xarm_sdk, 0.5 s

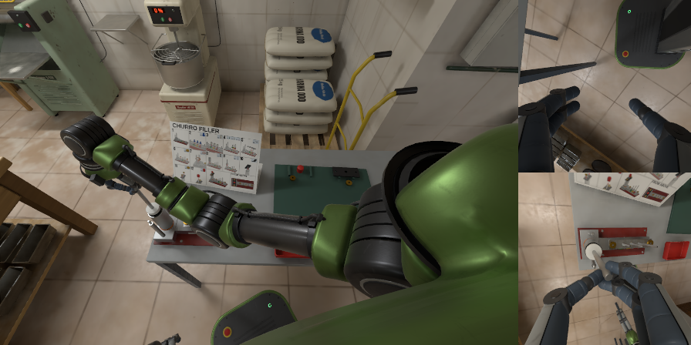R 587 151 1158, -6 -22 -97, -41 -88 23, 0, tips 0 -9 143, 12 10 147, -12 -3 141. L 139 217 892, 27 -2 -96, -96 7 -27, 70, tips 0 44 145, 12 -43 147, -12 -43 147. Base. Head -28 54. Camera 96 -32 1731, 51 -27 -81, -47 -88 0
right.set_servo_cartesian([586.7, 150.7, 1157.5, 166.6, -2.0, -24.2])
right.set_gripper_position(0)
right.move_thumb(0.0, -8.9, 143.4)
right.move_index(11.5, 9.6, 146.7)
right.move_middle(-11.5, -3.0, 141.4)
left.set_servo_cartesian([138.9, 217.4, 892.4, -164.2, 0.0, -94.4])
left.set_gripper_position(470)
left.move_thumb(0.0, 43.9, 145.3)
left.move_index(11.5, -42.9, 146.5)
left.move_middle(-11.5, -42.9, 146.5)
base.move(0.0, 0.0, 0.0)
head.move(-27.9, 54.4)

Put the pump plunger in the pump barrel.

right.set_servo_cartesian([587.2, 149.7, 1150.9, 166.6, -2.0, -24.2])
right.move_thumb(0.0, 8.1, 135.4)
right.move_index(11.5, -16.8, 132.2)
right.move_middle(-11.5, -10.8, 137.0)
left.set_servo_cartesian([138.9, 217.3, 892.4, -164.2, 0.0, -94.4])
left.set_gripper_position(474)
left.move_thumb(0.0, 43.7, 145.3)
left.move_index(11.5, -43.3, 146.5)
left.move_middle(-11.5, -43.3, 146.5)
